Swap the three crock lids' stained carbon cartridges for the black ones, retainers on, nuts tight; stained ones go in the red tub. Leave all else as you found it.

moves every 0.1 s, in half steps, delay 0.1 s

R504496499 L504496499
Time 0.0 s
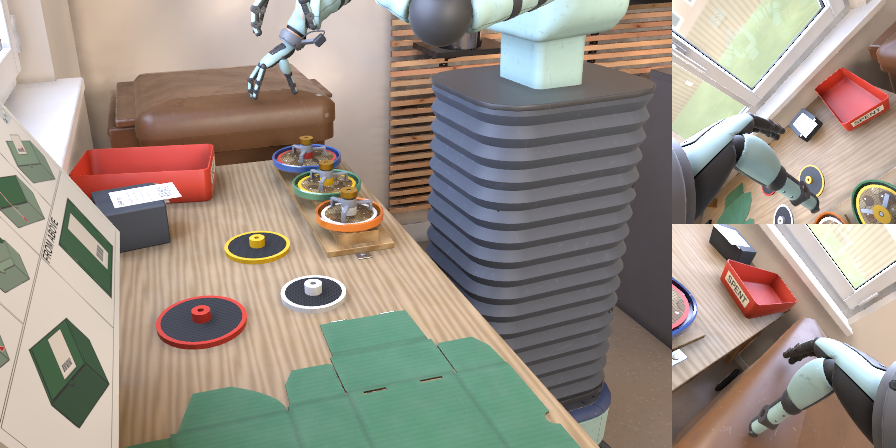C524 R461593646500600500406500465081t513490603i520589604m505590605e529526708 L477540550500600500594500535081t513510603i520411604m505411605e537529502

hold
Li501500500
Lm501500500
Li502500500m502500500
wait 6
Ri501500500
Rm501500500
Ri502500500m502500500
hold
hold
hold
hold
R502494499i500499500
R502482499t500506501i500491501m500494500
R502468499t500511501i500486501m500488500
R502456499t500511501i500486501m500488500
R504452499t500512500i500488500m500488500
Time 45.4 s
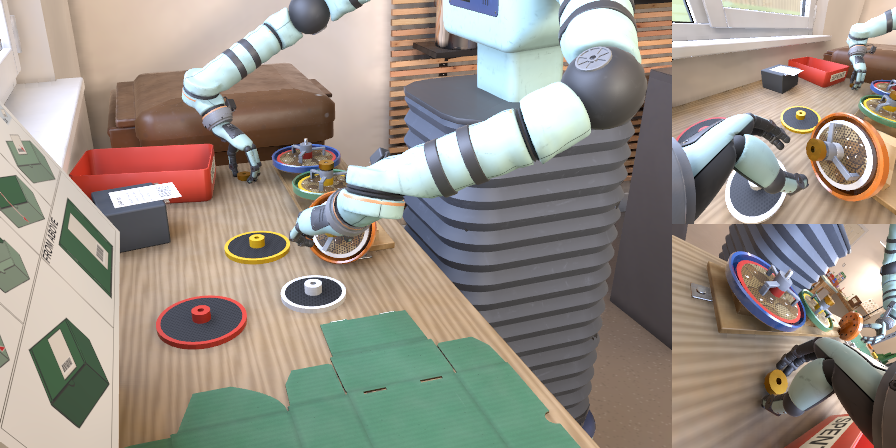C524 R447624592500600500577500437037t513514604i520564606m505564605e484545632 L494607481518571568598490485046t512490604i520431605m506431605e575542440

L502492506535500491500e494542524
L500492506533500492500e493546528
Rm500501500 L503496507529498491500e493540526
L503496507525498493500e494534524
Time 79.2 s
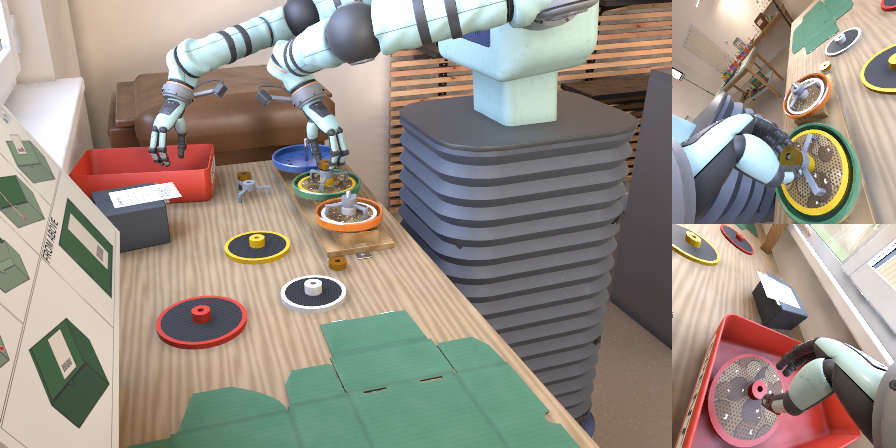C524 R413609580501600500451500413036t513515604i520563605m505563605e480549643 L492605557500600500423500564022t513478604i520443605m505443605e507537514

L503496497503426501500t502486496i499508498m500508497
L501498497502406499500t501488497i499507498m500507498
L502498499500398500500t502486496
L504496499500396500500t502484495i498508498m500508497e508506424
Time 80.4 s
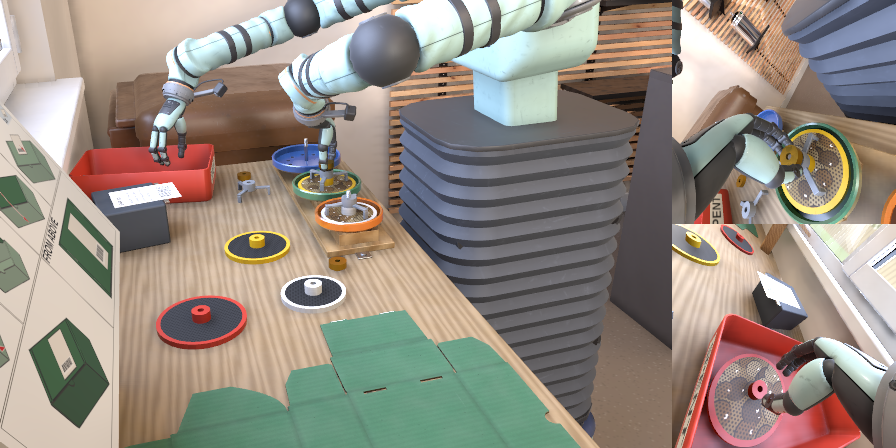C524 R413609580501600500451500413036t513515604i520563605m505563605e480548644 L492605557500600499493499400022t514478604i520443605m505444605e516536473

L506498500502414499500e524536474
L507498502500406500500
L504496500501396502500
L503496501501394502500
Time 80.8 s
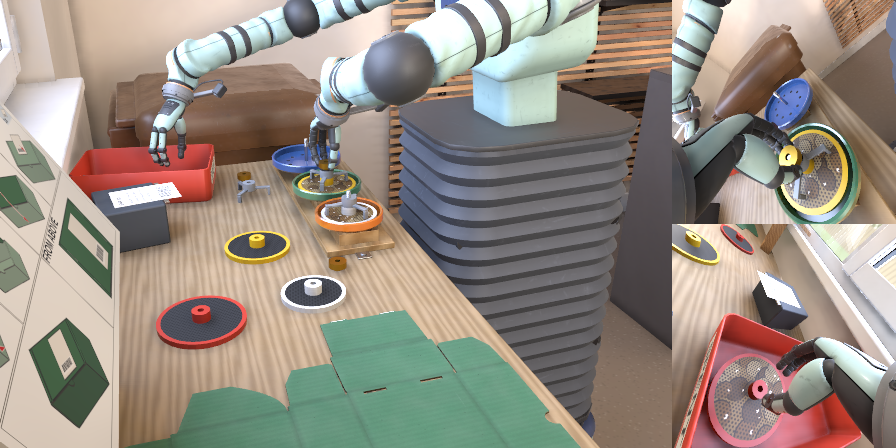C524 R413609580501600500451500413036t513515604i520563605m505563605e480549644 L493605557501600499559499419022t513478604i520443605m504444605e520541467

L503496501501396502500
L503496501499396503500
L503496501498410501500
L503496501498432501500t501482495
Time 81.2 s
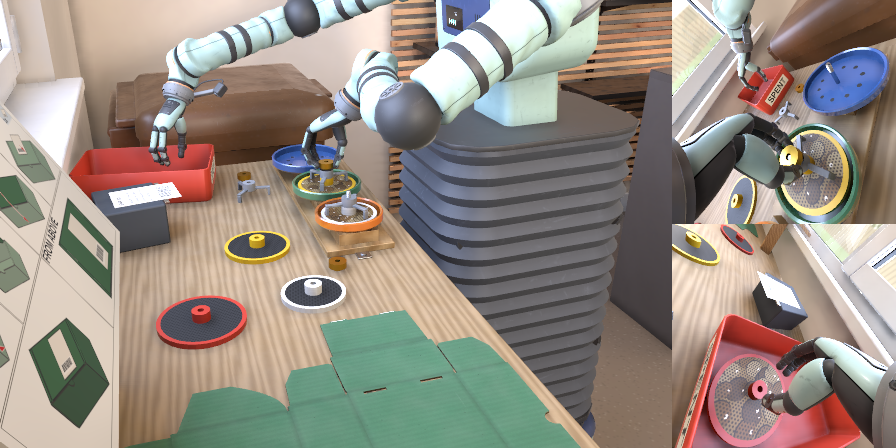C524 R413609580501600500451500413036t513515604i520563605m505563605e480549644 L493604557500600501599500485022t513478604i520443605m504444605e524559476

L502496499498456501500t500491498i499504499m500504499
L502496499498480501500t500501500i500499500m500499500
L504498499498498501500
L502496499498508501500t501501500i500498500m500498500
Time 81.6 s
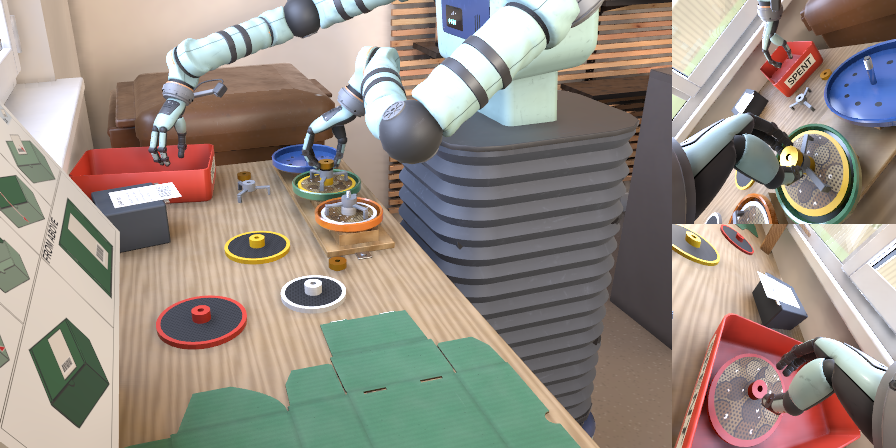C524 R413609580501600500451500413036t513515604i520563605m505563605e480549643 L492604557500600501599500512025t512480604i520442605m504443605e526568485

L502496499498522501500t501501500i500498500m500498500
L504498499500540500500t500503500i500497500m500497500
L504498499500562500500t500505500i500495500m500495500e489446447
L502498499500582500500i500497500m501495500
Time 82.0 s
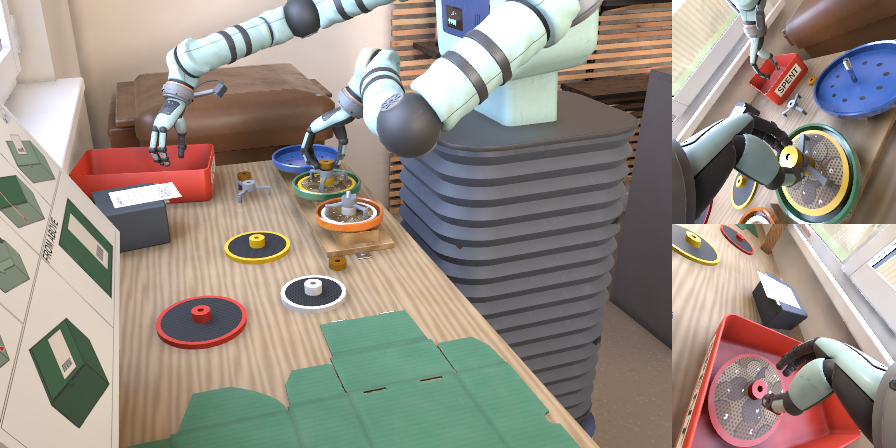C524 R413609580501600500451500413036t513515604i520563605m505563605e480549643 L493605557500600500599500489030t513482604i520439605m504440605e525564481

L502496499502594499500t500503500i500498500
L504496499502598499500
L504496499499600498500
L504496499501600497500i500499500
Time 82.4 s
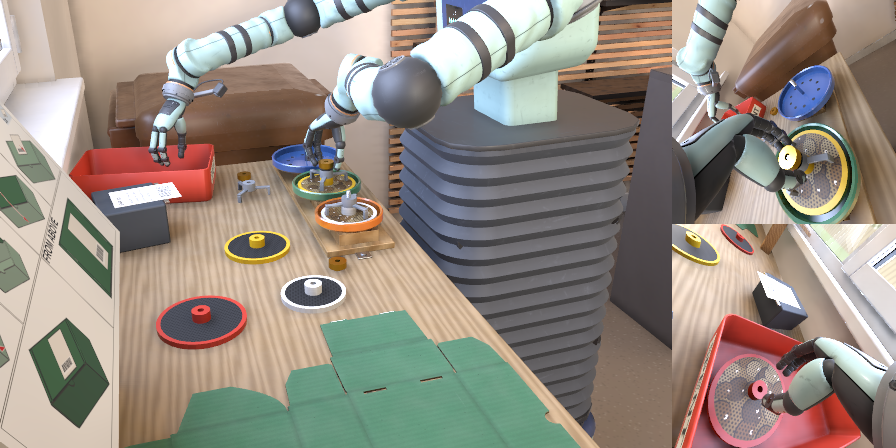C524 R413609580501600500451500413036t513515604i520563605m505563605e480548643 L493605557500600499568499426037t513486604i520437605m505436605e523549469

L501496497501596497500
L497494499502588499500e474450521
L496494501503586501500e491516522
L500496500502592499500
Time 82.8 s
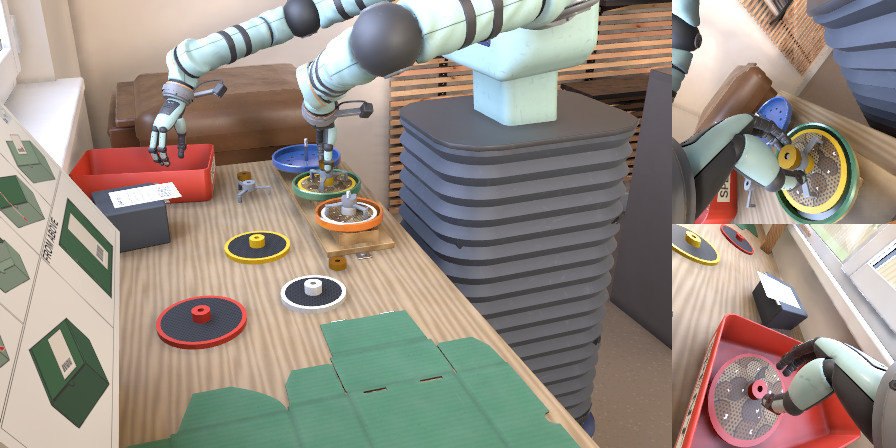C524 R413609580501600500451500413036t513515604i520563605m505563605e480548643 L492605557500600499503499400037t513486604i520436605m505436605e516533470

L504496500502596499500
L505496502502598499500
L504496500500598500500
L503496501500598500500
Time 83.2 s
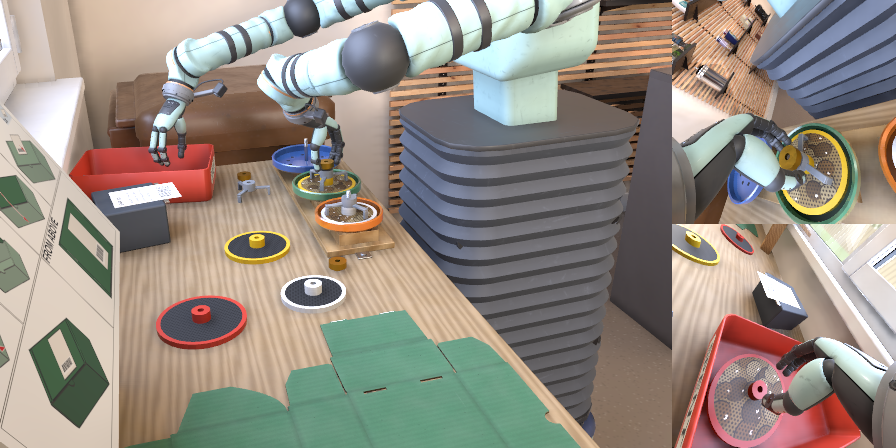C524 R413609580501600500451500413036t513515604i520563605m505563605e480548643 L492604557500600500435500424037t513486604i520436605m505436605e513540480

L503498501498598501500
L504498499498598501500
L503498497498598501500e485484585
L504496499499598503500
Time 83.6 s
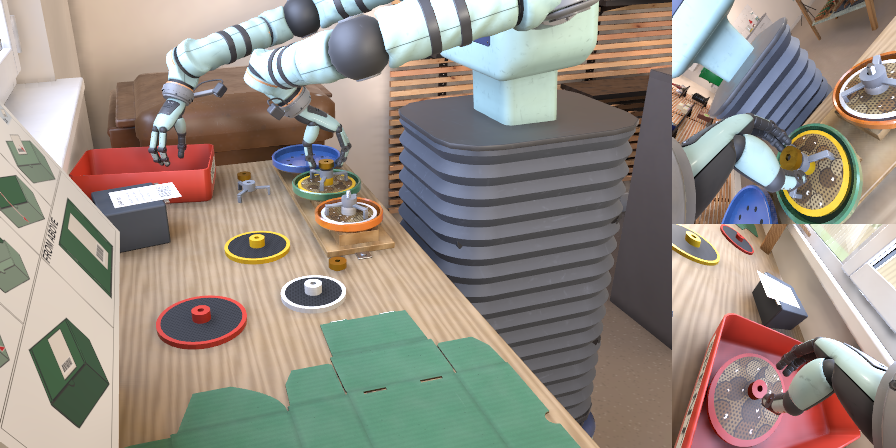C524 R413609580501600500451500413036t513515604i520563605m505563605e480548643 L492604557501600501401501489037t513486604i520436605m505436605e508540498

L502496499499594503500t500495500i500503500m500505500
L501496497497584503500i500504500
L503498497497568503500m500505500
L504498499499544503500t500496500i500504500m500505500
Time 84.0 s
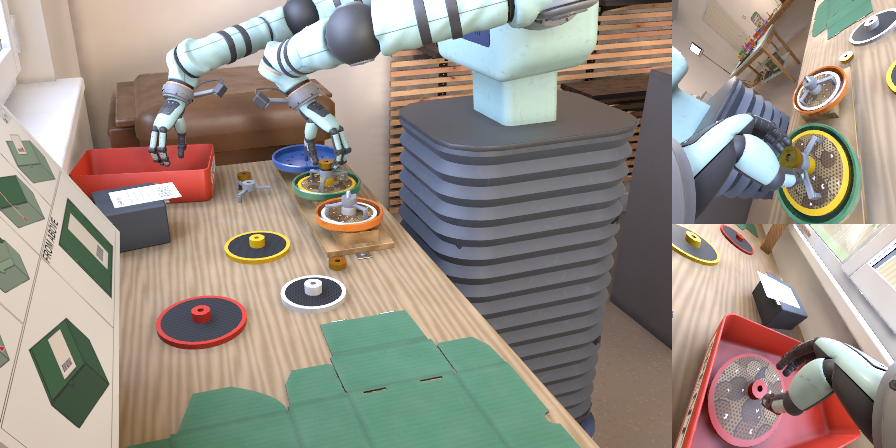C524 R413609580501600500451500413036t513515604i520563605m505563605e480548644 L492604557501600501416500554030t513482604i520439605m505440605e507537512

L502498499500522500500t500496500i500504500m500505500
L502498499500510500500t499501500m500505500
Li500504501m500500499
Lt500494499i500501500m500504499
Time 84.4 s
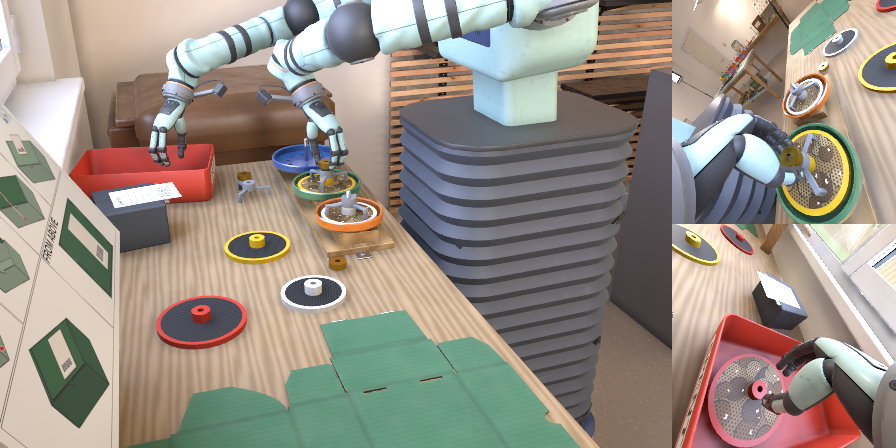C524 R413609580501600500451500413036t513515604i520563605m505563605e480548643 L493604557501600500426500567026t513481605i520442605m505443606e507537514

Lt501485496i499505498m500507497
Lt502477494i499509497m499511496
hold
L503496497i499510498m499512496
L503496497500498500500
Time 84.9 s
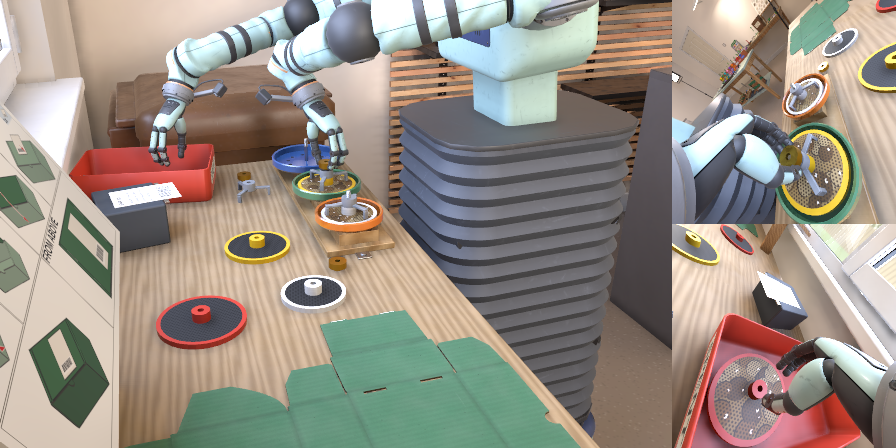C524 R413609580501600500451500413036t513515604i520563605m505563605e480549643 L492604557500600500426500567023t512478604i520443605m505443605e507537514

L503496497500480500500
L501496497500458500500t503480493
L502498499500434500500
L504498499501410502500
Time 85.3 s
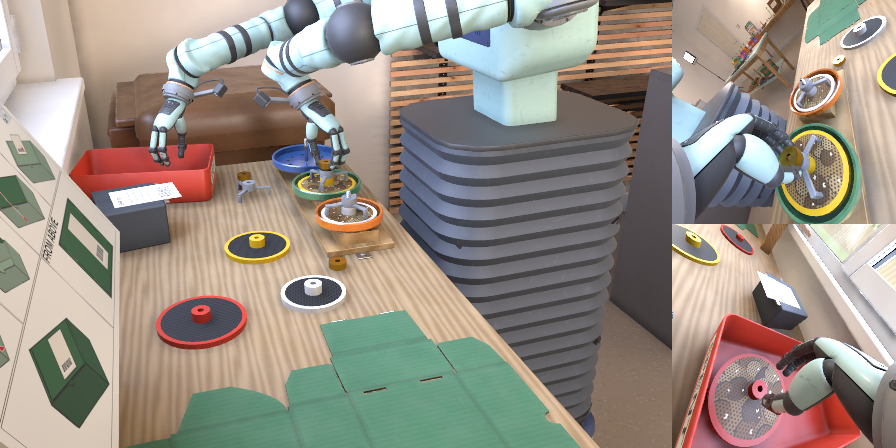C524 R413609580501600500451500413036t513515604i520563605m505563605e480548643 L492604557500600500413500549022t512479604i520443605m505444605e507537513

L503496497500398500500
L501496497500396500500
L502498499500396500500e512508419
L504496499502396499500
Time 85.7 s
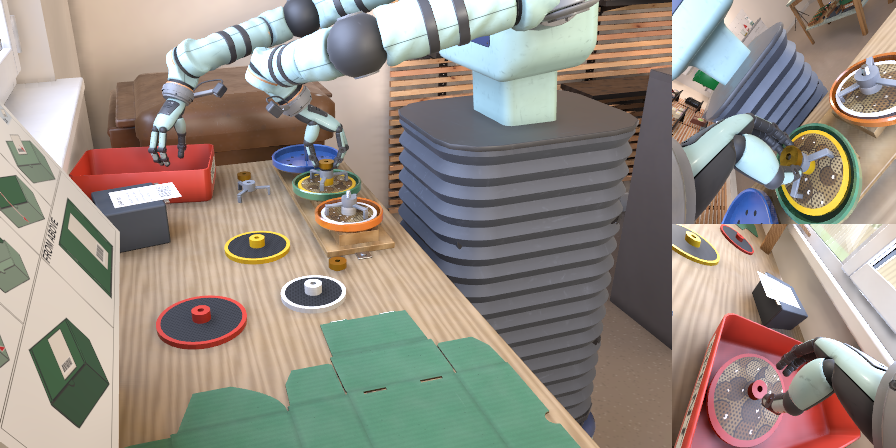C524 R413609580501600500451500413036t513515604i520563605m505563605e480548643 L492604557500600500401500485022t512479604i520443605m505444605e508539500

L503496497502396499500
L501498497500396500500
L502498499501394502500e527486424
L504498499501396502500
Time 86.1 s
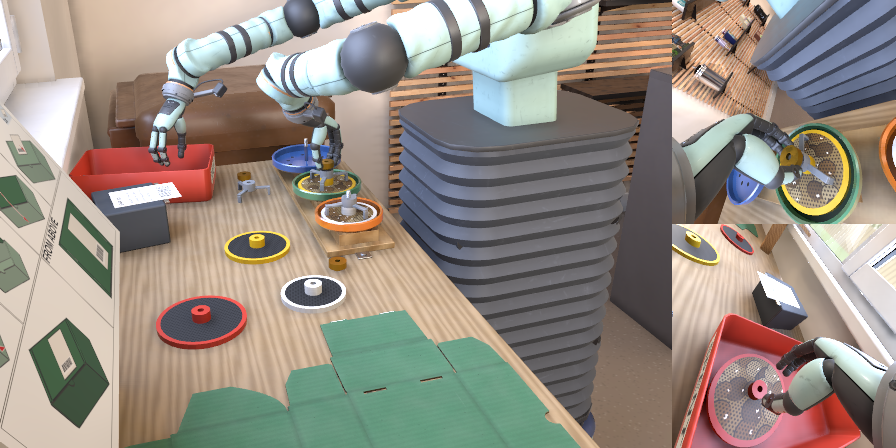C524 R413609580501600500451500413036t513515604i520563605m505563605e480549644 L492604557500600499442499419022t513479604i520443605m505444605e513540481

L503498497502402499500
L504498499502412499500
L506498500500416500500e518516474
L506498500500408500500
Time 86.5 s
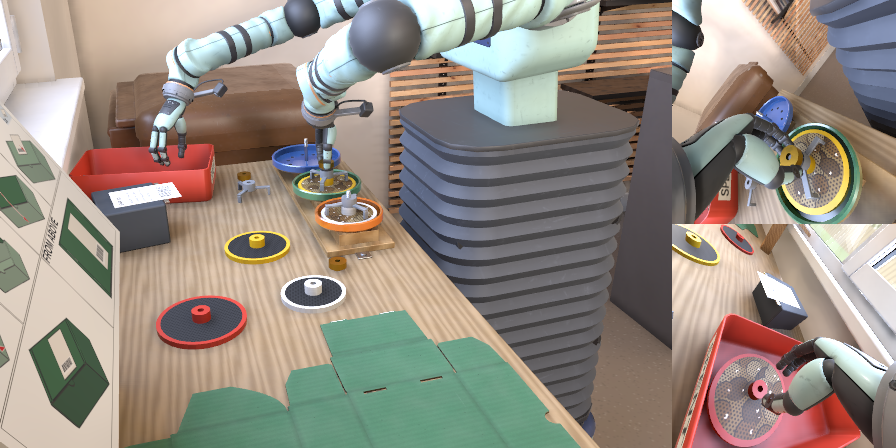C524 R413609580501600500451500413036t513515604i520563605m505563605e480549644 L492604557500600499512499401022t513479604i520443605m505444605e515531471

L504498500501398502500
L504496500501394504500
L503496501501394502500
L503498501501396502500
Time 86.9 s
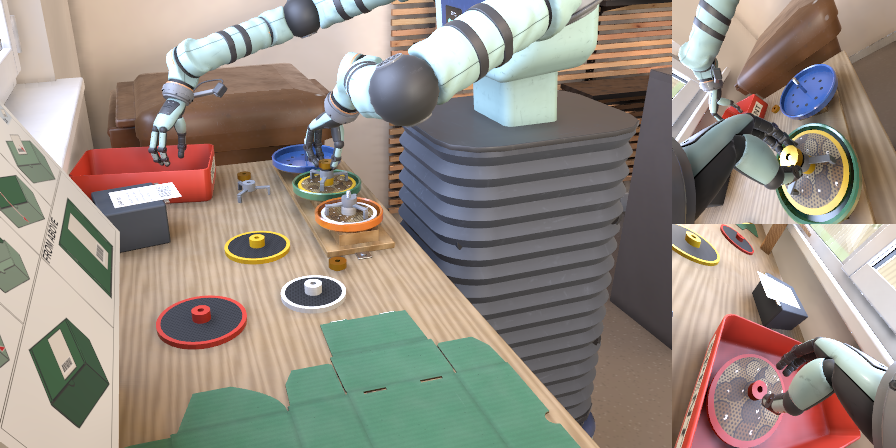C524 R413609580501600500451500413036t513515604i520563605m505563605e480549644 L492604557501600500583499444022t512479604i520443605m504444605e522548469

L503496501501406502500
L503496501499424503500
L503496501498448501500t501487497i499506498m500507497
L503496501498474501500t500498500i500501500m500501500
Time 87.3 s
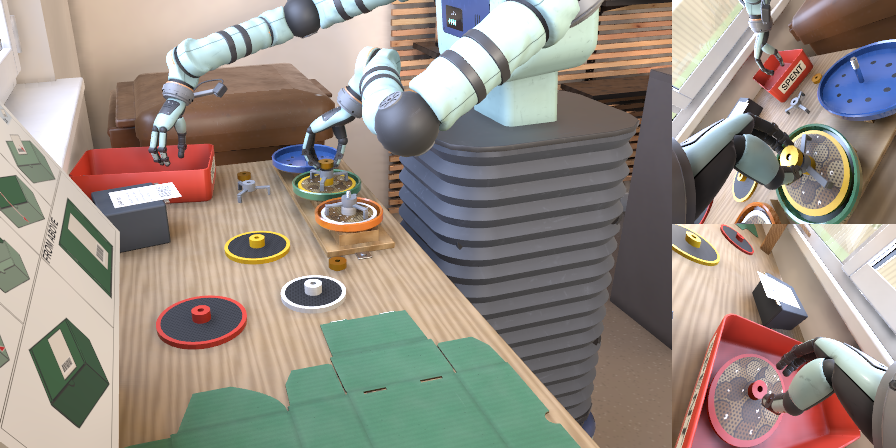C524 R413609580501600500451500413036t513515604i520563605m505563605e480549644 L492604557500600501600500505022t512479604i520444605m504444605e524564482

Lt500501500i500499500m500499500
L502496499500504500500t500501500i500498500m500498500
L504498499500518500500t501501500i500497500m500498500
L504498499500534500500t501502500i500497500m500497500
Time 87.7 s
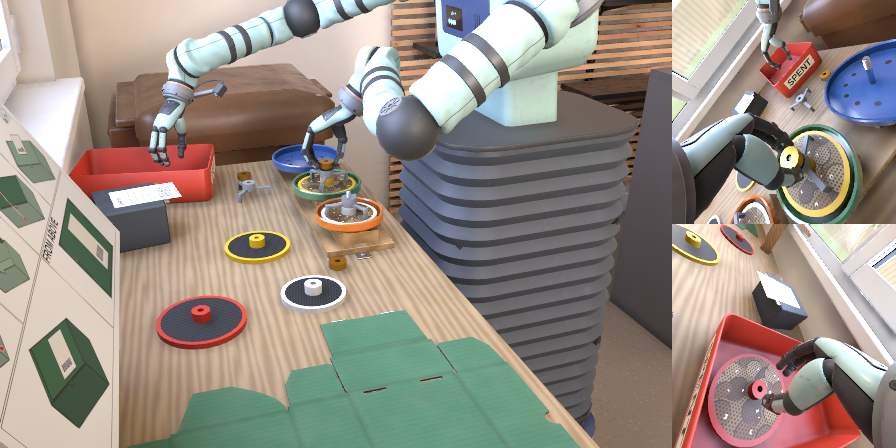C524 R413609580501600500451500413036t513515604i520563605m505563605e480549644 L492604557500600500599500511026t512481604i521442605m504443606e525566485

L502496499500554500500t501505500i500494500m500493500
L502498499500578500500t500504500m500494500
L504498499500592500500m501496500e493428436
L504496499502598499500t500501500
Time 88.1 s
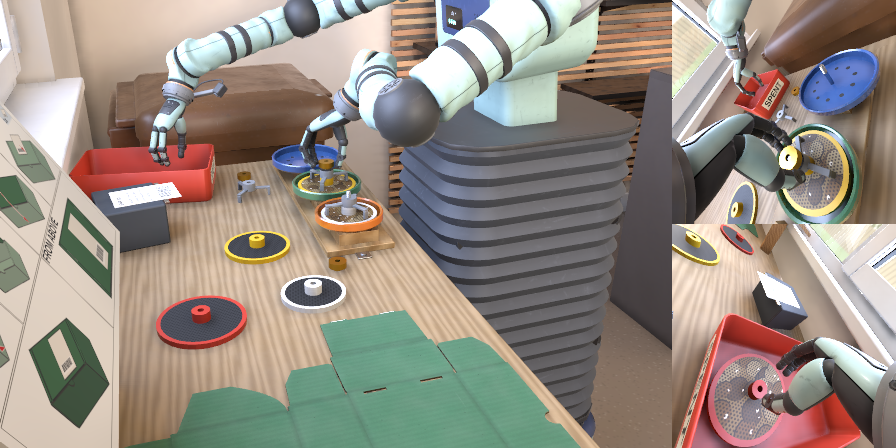C524 R413609580501600500451500413036t513515604i520563605m505563605e480549644 L493605557500600499592500461036t512485604i521436605m505436606e523558475

L504496499501598497500
L504496499501598497500
L502496499502596499500
L497496499502586499500
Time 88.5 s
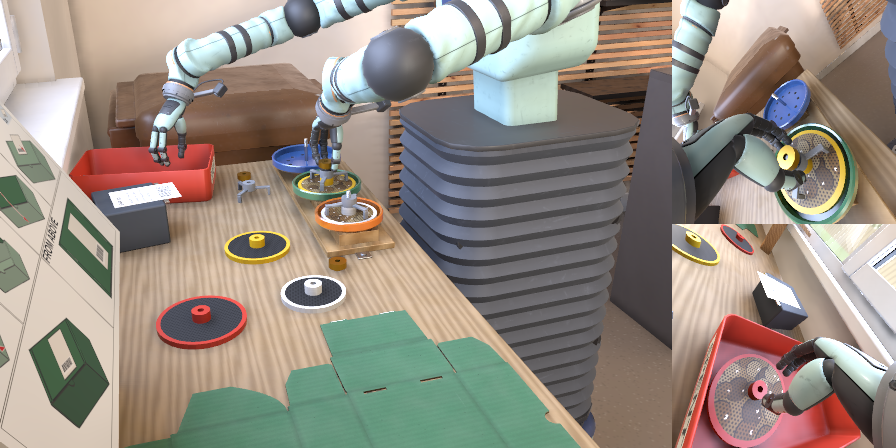C524 R413609580501600500451500413036t513515604i520563605m505563605e480548643 L493605557500600499549499413037t512486604i521436605m505436606e520540468

L496494500500580500500
L498494501500584500500
L504496500502594499500
L504496500504598499500
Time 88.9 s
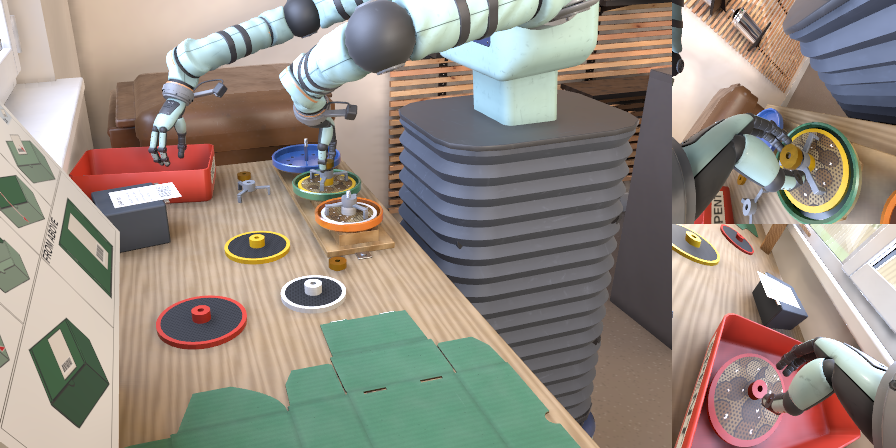C524 R413609580501600500451500413036t513515604i520563605m505563605e480548643 L492604557499600498486498401037t512486604i521436605m505436606e514532473

L504496500502598499500
L504498500500598500500
L503496501498598501500
L503496501498598501500
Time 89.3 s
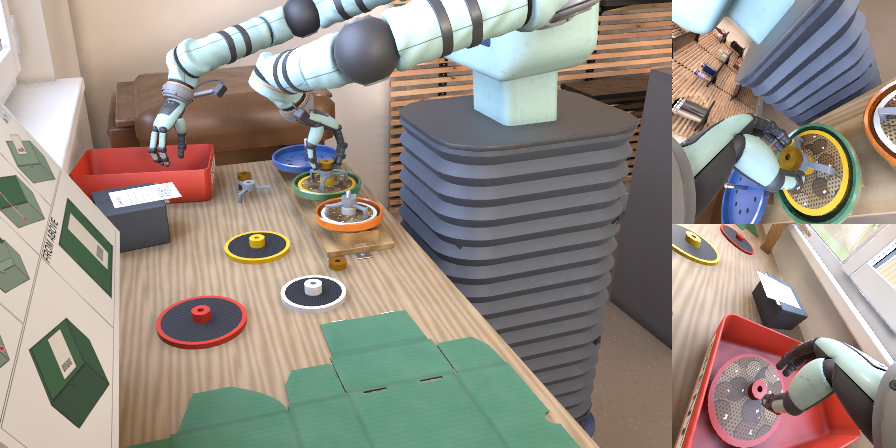C524 R413609580501600500451500413036t513515604i520563605m505563605e480548643 L492604557500600501416501445037t512486604i521435605m505436606e511539487

L504498499498598501500e484488589
L503498497499598503500
L501498497499598503500t500498500i499502500m500503499
L502498499497590503500t500495500i499505500m500506499
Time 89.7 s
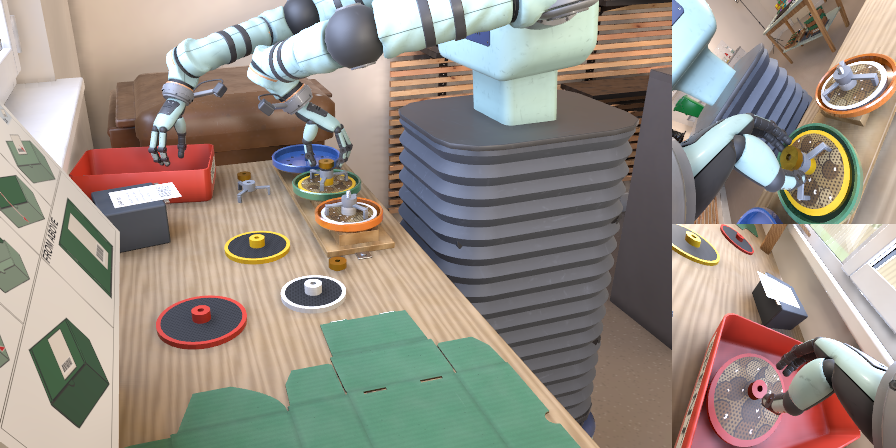C524 R413609580501600500451500413036t513515604i520563605m505563605e480548643 L492604557501600502402500518037t512486604i521436605m505436606e507537505

L502496499497578503500
L503496497499556503500t500496500i500505500m500505500
L503498497499532503500t500496500i500505500m500504500
L502498499498514501500t500496500i500505500m500499500
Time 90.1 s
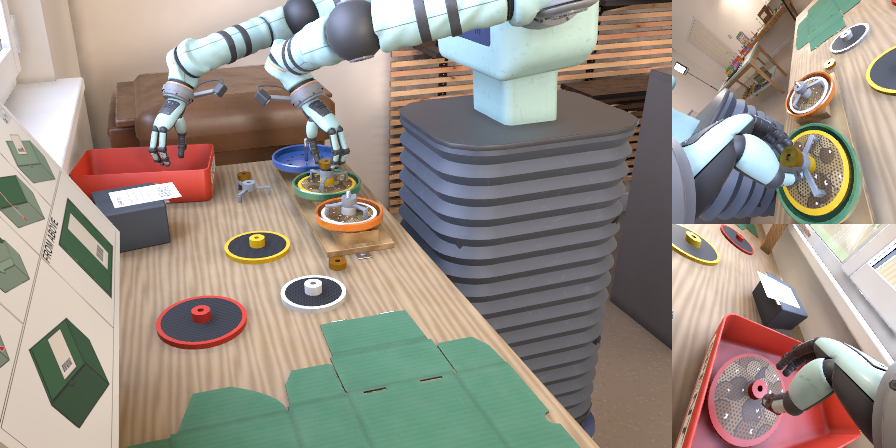C524 R413609580501600500451500413036t513515604i520563605m505563605e480548643 L493604557500600501423500564027t513481604i520441605m505442605e507536513

Lt500501500i500503500m500499500
Lt500494499i500503499m500504499
Lt501487497i499506498m500508498
Lt501488497
Lt501487496i499507498m500508497
hold
L503498497500482500500
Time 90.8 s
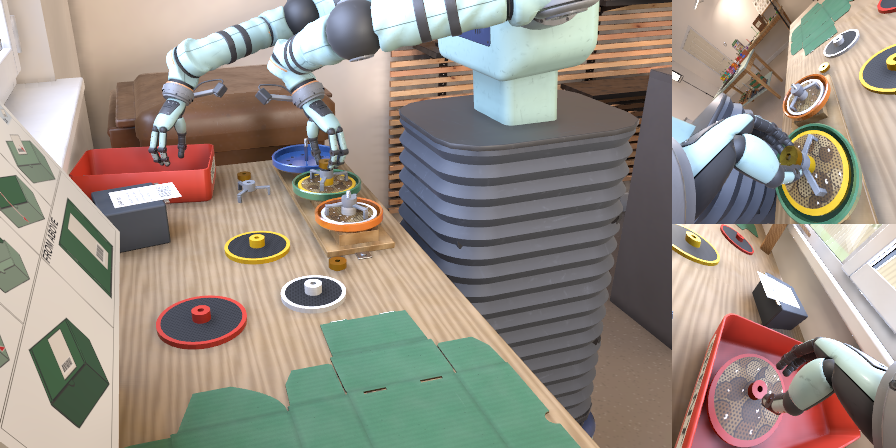C524 R413609580501600500451500413036t513515604i520563605m505563605e480548643 L492604557500600500426500567023t513478604i520443605m505443605e507536515

L503498497500460500500
L502496499501434502500
L502496499501410502500
L503496497500400500500t502486497
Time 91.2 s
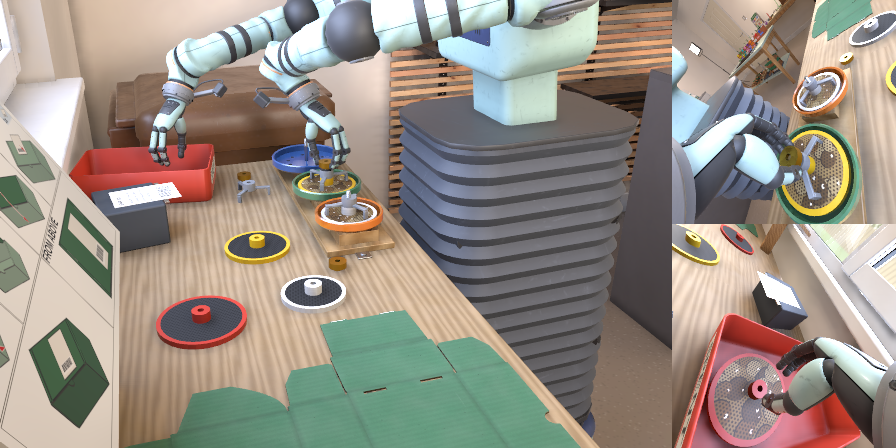C524 R413609580501600500451500413036t513515604i520563605m505563605e480548643 L492604557500600500409500542023t512479604i520443605m506443605e507536511

L504496499502396499500t502484496i499508498m499508497e504506426
L502496499502396499500t503481495i499509498m499509497
L503496497500398500500t503480494m499510497
L504496499500398500500t503481494e523502412
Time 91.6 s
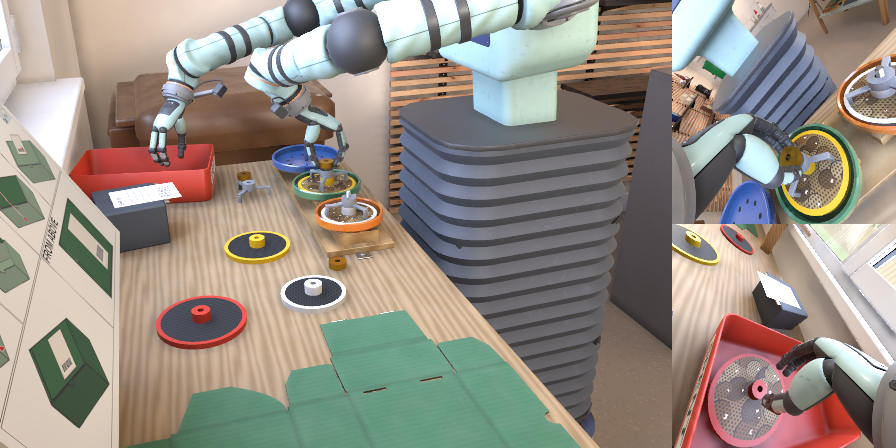C524 R413609580501600500451500413036t513515604i520563605m505563605e480548643 L492604557500600500403500474023t512479604i520444605m505443605e508538495

L504498499502398499500i498510497
L504498499503396501500
L501498497501398502500e519464442
L501498497500408500500
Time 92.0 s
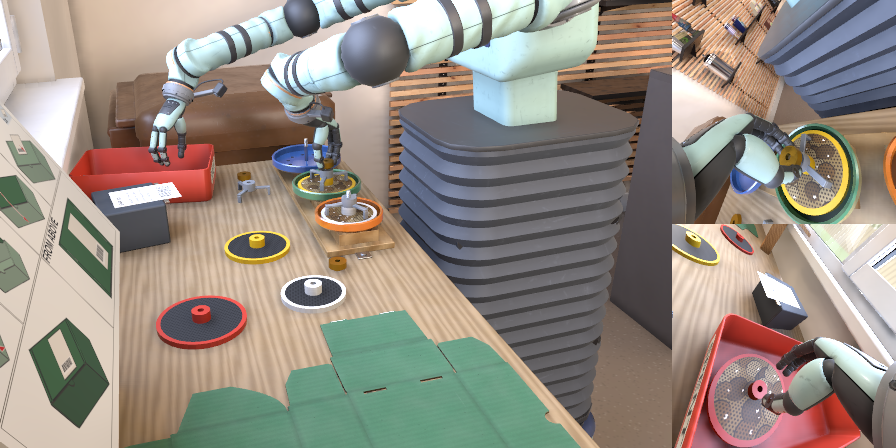C524 R413609580501600500451500413036t513515604i520563605m505563605e480548644 L492604557500600499460500408022t512478604i520444605m505444605e514537477

L502498499500422500500
L506498500500428500500e505486485
L508498499500422500500e529560468
L504498499500408500500
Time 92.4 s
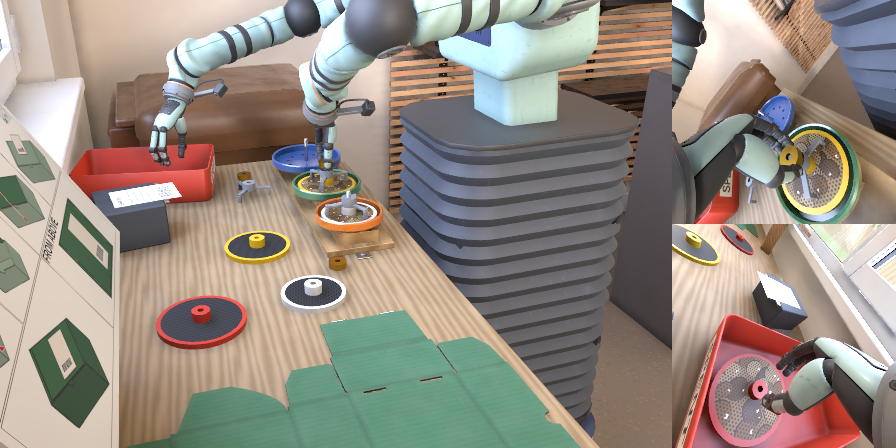C524 R413609580501600500451500413036t513515604i520563605m505563605e480548643 L492604557500600499516499401022t513478604i520443605m505444605e515528471

L502498499501398502500
L502498499501396502500
L502498499501396502500
L502498499499396503500
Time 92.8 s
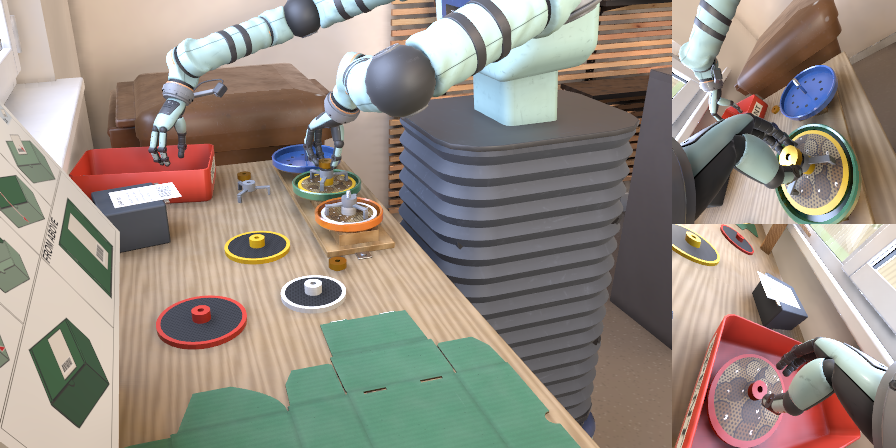C524 R413609580501600500451500413036t513515604i520563605m505563605e480548643 L493604557501600500577499436022t513478604i520444605m505444605e521548470

L502496499498414501500e501558566
L502496499498436501500t502484495i498508498m500508497
L502496499496462501500t501493498i499503499m500503499
L502496499496484501500t500501500i500499500m500499500
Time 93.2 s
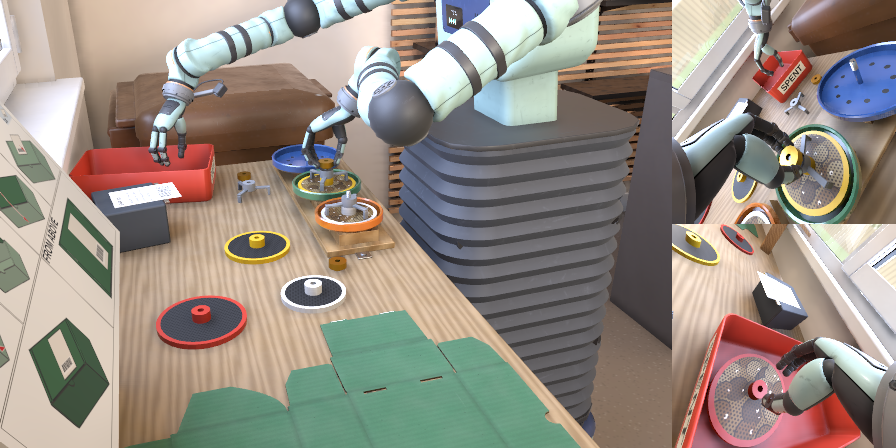C524 R413609580501600500451500413036t513515604i520563605m505563605e480549643 L492604557500600501600500506022t513478604i520444605m505444605e522561483

L502498499498498501500
L504498499500510500500t500501500i500498500m500498500
L504496499500526500500t500501500i500497500m500497500
L502496499500544500500t500504500i500495500m500495500
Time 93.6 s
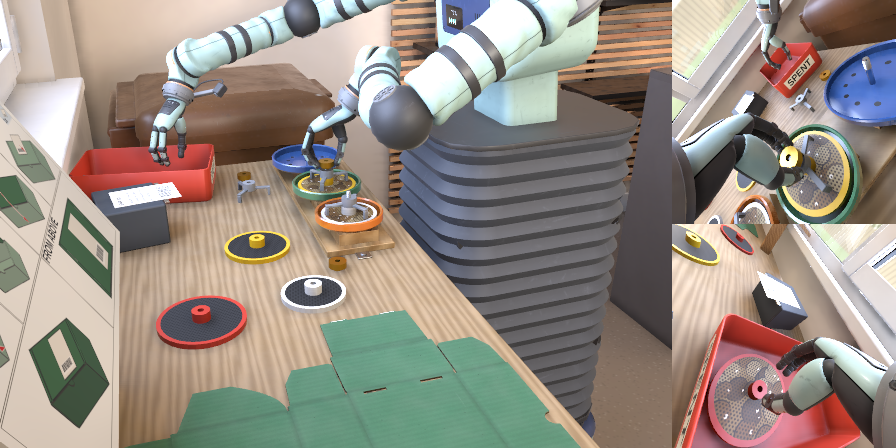C524 R413609580501600500451500413036t513515604i520563605m505563605e480548643 L492604557500600500600500509026t512481604i520442605m505442605e522562484

L502498499500566500500t500506500i500495500m500494500e493450447
L503498497500586500500t500504500m501496500
L504496499500596500500
L504496499500600500500
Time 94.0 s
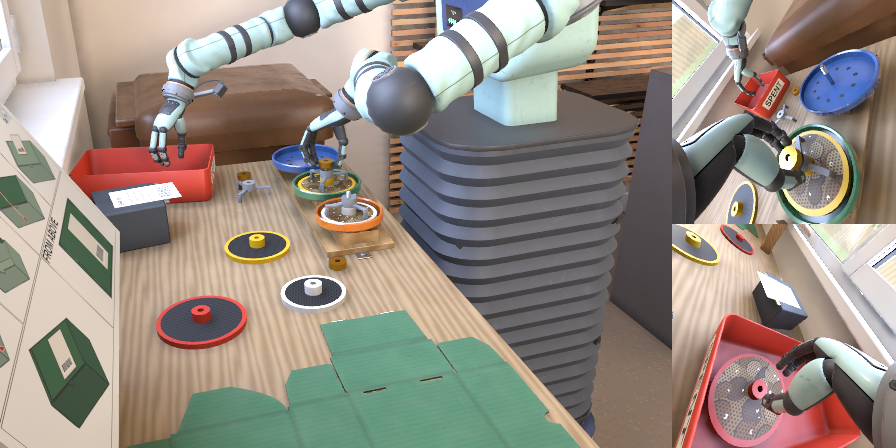C524 R413609580501600500451500413036t513515604i520563605m505563605e480549643 L493604557500600500592500462036t512485604i520437605m505436605e521552474

L504498499501600497500
L502498499501598497500e464392507
L500496500502588499500
L496494500502574499500
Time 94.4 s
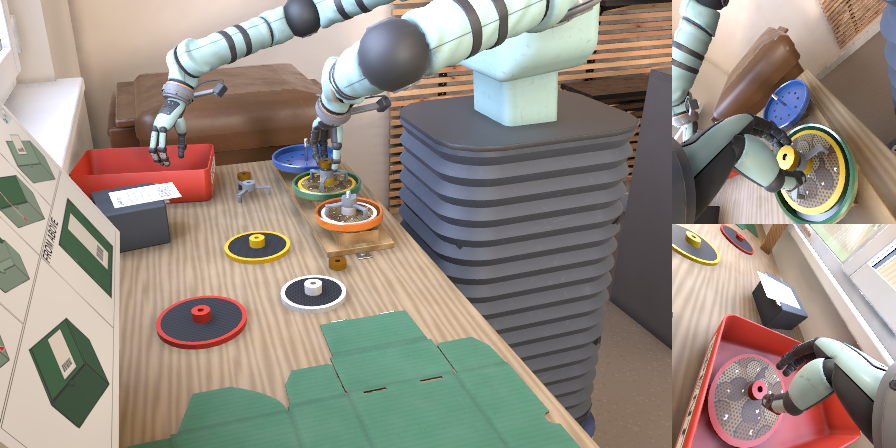C524 R413609580501600500451500413036t513515604i520563605m505563605e480549644 L493605557500600499540499408037t512486604i520436605m505436605e517533469

L496494500500568500500e494512513
L502494499500578500500
L505496496502592499500
L504496499502598499500
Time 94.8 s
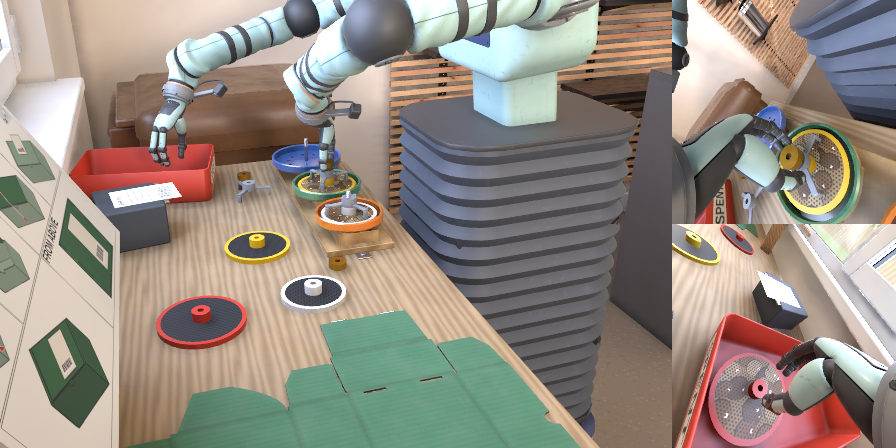C524 R413609580501600500451500413036t513515604i520563605m505563605e480549644 L492604557500600499484499401037t512486604i520436605m505436605e514531474

L505498502502598499500
L503498503500598500500
L503496501498598501500
L502496499498598501500e480490591
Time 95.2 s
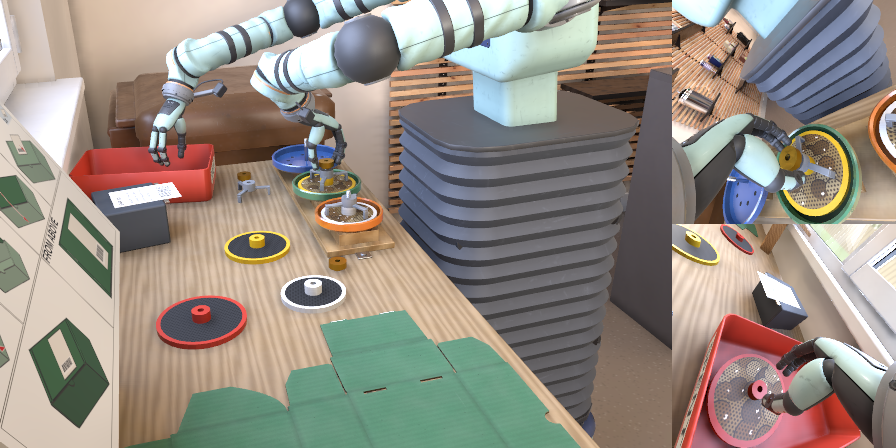C524 R413609580501600500451500413036t513515604i520563605m505563605e480549644 L492604557500600501421501439037t512486604i520436605m505436605e510538487

L504498499499598503500
L504498499499598503500
L503498497498598501500t500497500i500502500m500502500
L501498497497588503500t500495500i500505500m500505500
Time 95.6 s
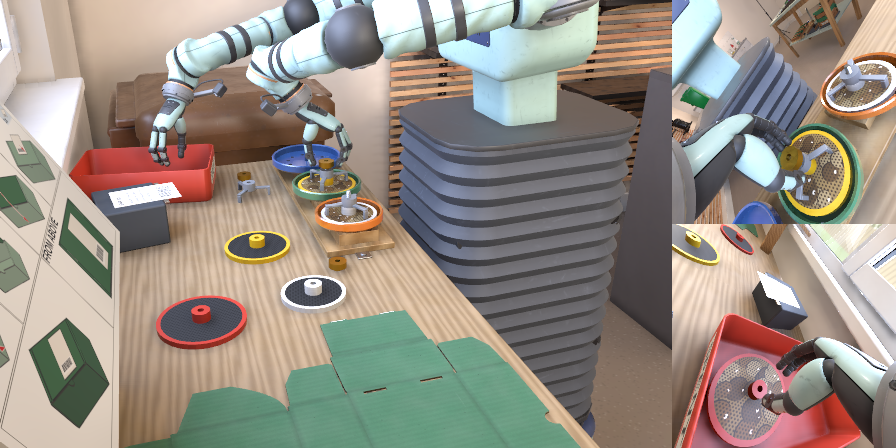C524 R413609580501600500451500413036t513515604i520563605m505563605e480548644 L493604557501600501401501510037t512486604i520436605m505436605e507537505

L502498499497576503500t500495500
L502496499499552503500t500496500i500504500m500505500
L501496497499530503500t500496500i500504500m500505500
L503498497498514501500i500504500m500505500
